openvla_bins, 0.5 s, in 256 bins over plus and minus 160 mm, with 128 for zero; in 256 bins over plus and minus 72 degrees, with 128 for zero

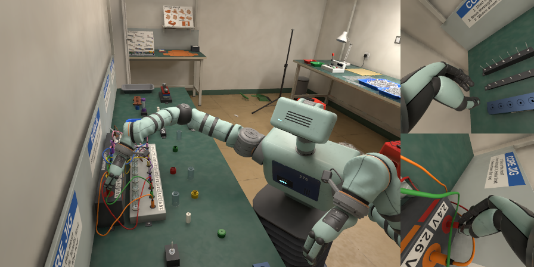R -319 178 936, -55 76 35, 2 43 -90, 0, tips 11 33 105, 20 46 106, 4 38 104. L 243 255 572, -5 89 45, 78 -24 57, 22, tips 12 -22 105, 20 -56 106, 6 -56 105. Base. Camera 747, 5 -89 -45

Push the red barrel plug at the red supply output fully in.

130 116 120 128 128 128 0 128 128 128 128 128 128 128 128 128 127 128 128 128 128 128 70 128 128 128 128 128 128 128 128 128 128 128 128
